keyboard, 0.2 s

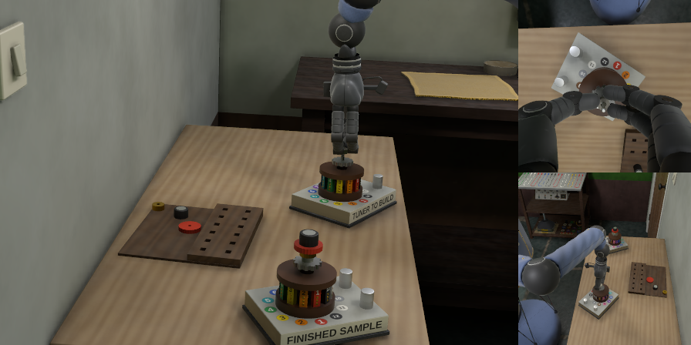R 213 577 1788, 7 100 -1, -19 0 -98, 6, tips 0 -18 159, 15 6 158, -15 15 161. Base. Camera 718, 1 33 94, 100 -4 0

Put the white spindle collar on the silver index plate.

> f11 x6
